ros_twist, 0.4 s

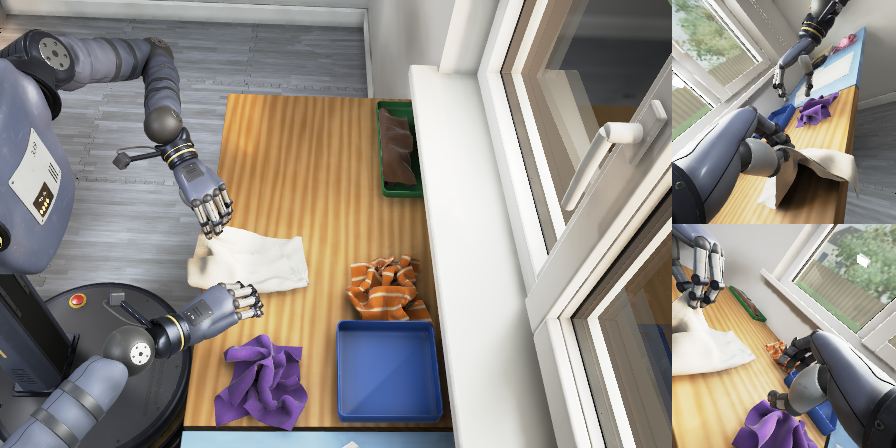R 452 -156 884, 37 32 -87, 66 56 50, 43, tips 15 18 124, 21 76 125, 4 76 125, -13 77 122, -28 78 109. L 385 23 873, 29 -39 -87, -49 72 -49, 0, tips 12 -47 121, 22 -52 125, 5 -54 126, -12 -44 120, -28 -49 110. Base. Camera 577 -668 1846, 4 59 -80, 100 0 5

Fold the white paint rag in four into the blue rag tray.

right_twist: {linear: {x: 0.000, y: 0.000, z: 0.000}, angular: {x: 0.00, y: 0.00, z: 0.00}}
right_gripper: {position: 0.043}
right_thumb: {thumb_x: 0.000, thumb_y: 0.000, thumb_z: 0.000}
right_index: {index_x: 0.000, index_y: 0.000, index_z: 0.000}
right_middle: {middle_x: 0.000, middle_y: 0.000, middle_z: 0.000}
right_ring: {ring_x: 0.000, ring_y: 0.000, ring_z: 0.000}
right_little: {little_x: 0.000, little_y: 0.000, little_z: 0.000}
left_twist: {linear: {x: 0.017, y: 0.058, z: 0.109}, angular: {x: 0.19, y: 0.11, z: -0.47}}
left_gripper: {position: 0.000}
left_thumb: {thumb_x: 0.000, thumb_y: 0.000, thumb_z: 0.000}
left_index: {index_x: 0.000, index_y: 0.000, index_z: 0.000}
left_middle: {middle_x: 0.000, middle_y: 0.000, middle_z: 0.000}
left_ring: {ring_x: 0.000, ring_y: 0.000, ring_z: 0.000}
left_little: {little_x: 0.000, little_y: 0.000, little_z: 0.000}
cmd_vel: {linear: {x: 0.000, y: 0.000}, angular: {z: 0.000}}
